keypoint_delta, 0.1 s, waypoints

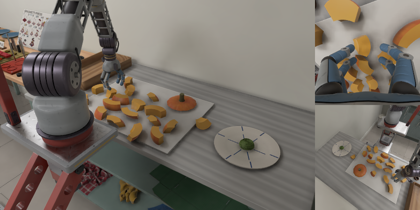R -253 672 1278, 0 100 -1, 75 0 66, 58, tips 18 -37 146, 18 37 146, -18 37 146, -18 -36 146. Base. Camera 751, -1 54 84, 100 2 0

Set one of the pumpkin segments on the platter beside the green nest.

R495502504495499497502499503t500500500i500500500m500500500r500501500 B500500500
